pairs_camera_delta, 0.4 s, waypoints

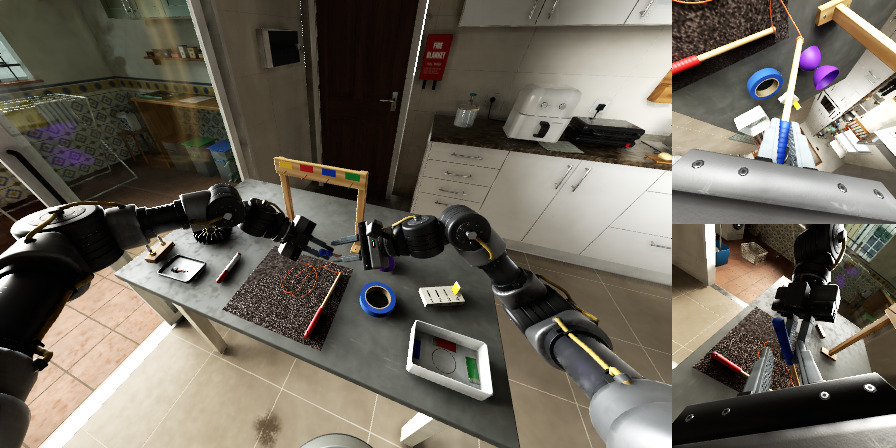R 4 69 570, -86 21 47, -11 -97 22, 31. L -26 79 626, 80 46 39, 47 -88 7, 14. Base. Camera 663, 0 -76 -65

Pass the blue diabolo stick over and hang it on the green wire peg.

R: position x=-28 y=+6 z=+15 | L: position x=-1 y=+0 z=+0 rotation rx=+0.0 ry=+0.0 rz=+0.0 grip=-14 | base forward=+0 left=+0 turn_left=+0.0
